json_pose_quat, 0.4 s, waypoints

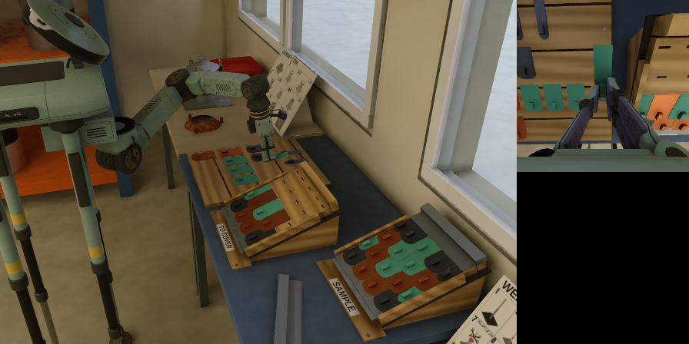R 703 -100 145, 18 -1 -98, -8 -100 -1, 11. Base. Camera 169 -1491 942, 29 81 -50, 94 -34 0
{"arm": {"position": [0.703, -0.100, 0.145], "rotation": [0.001, 0.995, -0.041, 0.089], "gripper": 0.011}, "base": [0.000, 0.000, 0.000]}

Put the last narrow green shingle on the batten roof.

{"arm": {"position": [0.637, -0.237, 0.161], "rotation": [0.004, 0.991, -0.035, 0.133], "gripper": 0.000}}
